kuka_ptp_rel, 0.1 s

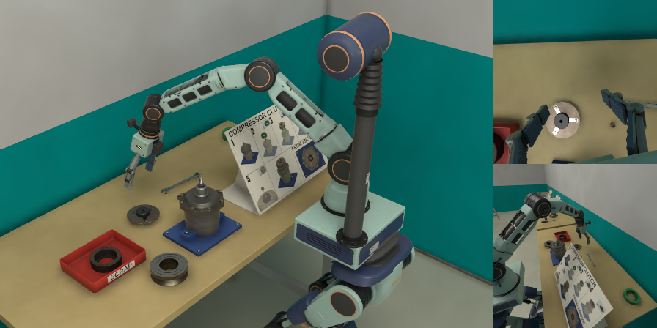R joints -15 46 18 74 -22 47 24, 649 285 112, 28 8 -96, 26 -97 -1, 112. Torso joints 309. Base. Camera -790 1428 1259, 55 -65 -52, -76 -65 1

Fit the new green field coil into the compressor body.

PTP_REL {A1 2.25, A2 -0.31, A3 -0.14, A4 0.54, A5 0.72, A6 -0.41, A7 -1.22}
